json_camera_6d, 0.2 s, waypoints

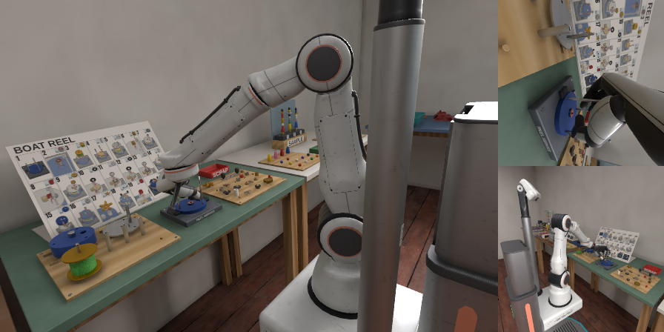R -212 109 956, 35 43 83, -89 -12 44, 8, tips 24 45 154, 25 88 157, 9 62 105, -14 57 94, -30 55 85. Base. Camera 426, -8 -95 -30
{"arm": {"position": [-0.212, 0.109, 0.956], "rotation": [-0.288, 0.893, -0.344, -0.890, -0.117, 0.441], "gripper": 0.008, "thumb": [0.024, 0.045, 0.154], "index": [0.025, 0.088, 0.157], "middle": [0.009, 0.062, 0.105], "ring": [-0.014, 0.057, 0.094], "little": [-0.030, 0.055, 0.085]}, "base": [0.000, 0.000, 0.000]}

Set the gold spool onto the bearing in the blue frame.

{"arm": {"position": [-0.216, 0.069, 0.942], "rotation": [-0.295, 0.890, -0.349, -0.885, -0.118, 0.450], "gripper": 0.008, "thumb": [0.024, 0.045, 0.154], "index": [0.025, 0.087, 0.157], "middle": [0.009, 0.062, 0.106], "ring": [-0.014, 0.057, 0.094], "little": [-0.030, 0.055, 0.085]}, "base": [0.000, 0.000, 0.000]}
